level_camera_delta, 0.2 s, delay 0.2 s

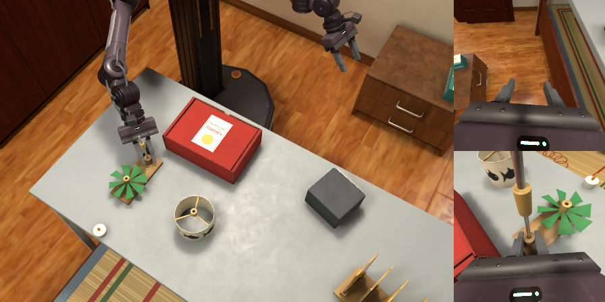R -264 1176 652, 26 71 -66, -93 0 -36, 21. L 377 1108 970, 45 76 -46, -71 0 -70, 60. Base. Camera 1205, -2 87 50, 100 2 0

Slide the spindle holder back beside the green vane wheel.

R507500520500491500496 B500500500
